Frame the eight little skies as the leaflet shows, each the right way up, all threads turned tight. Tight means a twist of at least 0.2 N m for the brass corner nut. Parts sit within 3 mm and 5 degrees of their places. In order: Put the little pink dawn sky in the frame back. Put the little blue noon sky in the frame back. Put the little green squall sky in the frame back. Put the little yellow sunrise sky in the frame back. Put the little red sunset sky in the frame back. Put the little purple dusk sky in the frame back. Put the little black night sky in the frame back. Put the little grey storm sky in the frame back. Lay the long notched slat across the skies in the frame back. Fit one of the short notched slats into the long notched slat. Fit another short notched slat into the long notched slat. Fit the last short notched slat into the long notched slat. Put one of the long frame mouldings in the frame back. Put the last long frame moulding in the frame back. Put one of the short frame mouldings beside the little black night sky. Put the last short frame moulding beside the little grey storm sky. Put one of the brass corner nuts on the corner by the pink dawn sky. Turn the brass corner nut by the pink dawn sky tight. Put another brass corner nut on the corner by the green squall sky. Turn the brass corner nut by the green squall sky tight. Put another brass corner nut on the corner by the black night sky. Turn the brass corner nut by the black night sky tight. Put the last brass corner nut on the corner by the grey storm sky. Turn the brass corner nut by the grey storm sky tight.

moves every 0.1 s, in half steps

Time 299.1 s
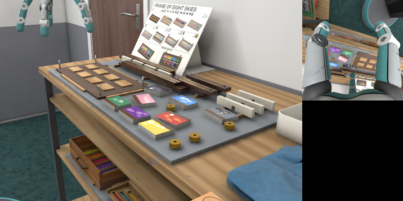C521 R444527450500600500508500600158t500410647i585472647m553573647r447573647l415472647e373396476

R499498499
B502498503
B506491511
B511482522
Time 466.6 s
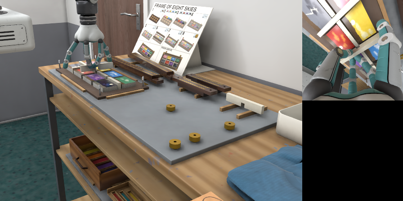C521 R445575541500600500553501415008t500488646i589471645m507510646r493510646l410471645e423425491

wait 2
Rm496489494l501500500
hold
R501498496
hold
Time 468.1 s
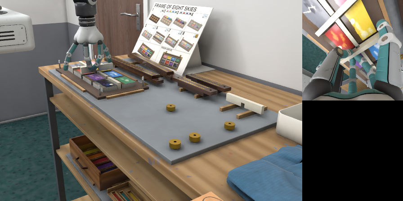C521 R445576540502600502553501415008t500488646i589471645m507510646r493510646l412471645e423425491

R500510497
hold
R499502499m496489493r503490495
R499504499
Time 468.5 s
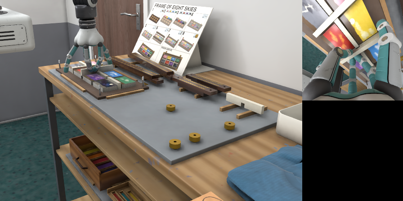C521 R445578540502600502553501415008t500488646i589471645m507510646r493510646l412471645e423426492

R500506497
R500506497
R500506497
R500504497
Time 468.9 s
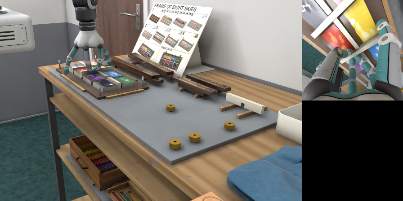C521 R445579540502600502553501415008t500488646i589471645m507509646r493510646l412471645e424428493

hold
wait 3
R499500499t500510495m497492496r502493497
Rt500503499m499497499r501498499
R500498497t500499500m500501500r500501500
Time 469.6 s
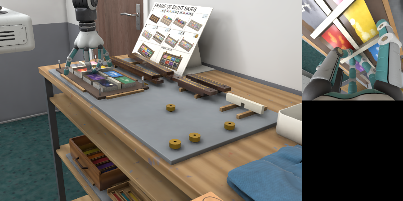C521 R445580540502600502553501415009t500487647i589471645m507510646r493510646l412471645e424428494

hold
Rt500499499m501500499r499500499
Rm501500499r499501499
Rt500497500i502500499m502502500r497502500l498499499
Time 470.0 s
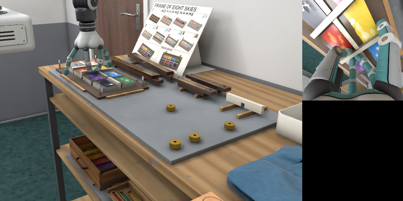C521 R445580540502600502553501415012t500485646i589471645m508511646r492511646l412471645e424428494

Rt500497500m503503500r497503500
Rt500496500m502502500r498502500
Rm501501500
Rt500499500
Rt500501500
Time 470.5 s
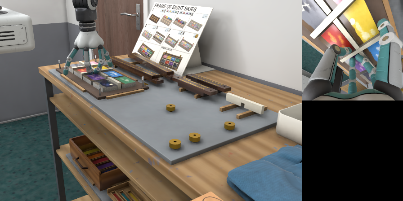C521 R445580540502600502553501415019t500482646i591471644m510513646r489514646l410470644e424428494

hold
R500494497
R500488497
R500486497i505498497l495499497
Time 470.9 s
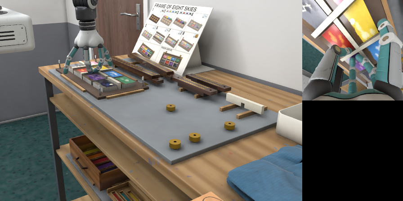C521 R445579540502600502553501415018t500483646i591471644m510513646r489514646l410470644e423427493

R499488499i513495492m501501501r500500501l486496492
R499492499i516495490r500501501l484495490
Ri515495490
Rt500499500i510497493l491497493
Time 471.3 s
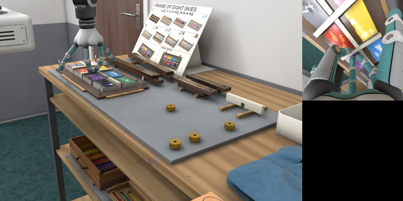C521 R445578540502600502553501415019t500483646i608465634m510514647r489514647l395466635e423426492

Ri506498495l493498495
R501496496i503499497l495498496
R507486493500504500500l496499497
R518476486500508500500t500499500i502499498m501502500r499501500
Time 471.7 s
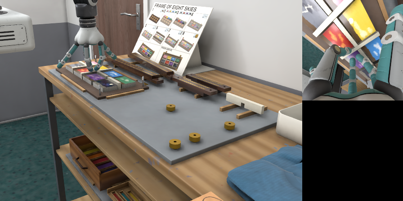C521 R446576540502600502552501414020t500482646i611464631m510514647r490514647l389464631e423426491

R545466471500516500500i503499497l498499498
R572462454499524501500m501501500
R595472441497534503500i502499498
R607488433497542503500
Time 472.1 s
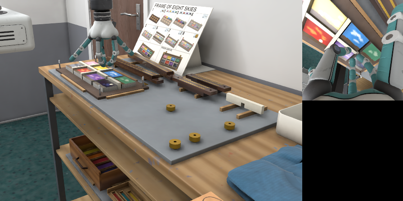C521 R463570529501600501533501406022t500481646i612464630m511515647r489515647l387463629e429422483

R613498430499546501500
R613498430499548501500
R613498430499550501500
R614498431499552501500
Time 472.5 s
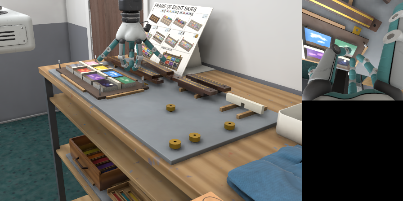C521 R487570515498600501497501400022t500481646i613463629m511515647r489515647l387463629e441424476

R613500430500554503500
R614498428501554501500
R614498428500550500500
R613498430499548501500
